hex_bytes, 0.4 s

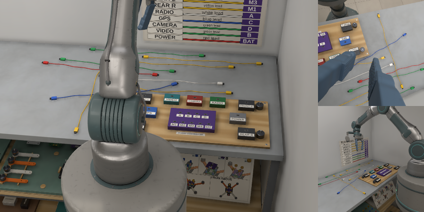R -113 886 1479, -28 92 -27, -75 -4 66, 31. Base. Camera 1964, -2 65 76, 100 3 0

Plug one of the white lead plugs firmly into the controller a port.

82BB5D8E158DB0FB67A69800800800
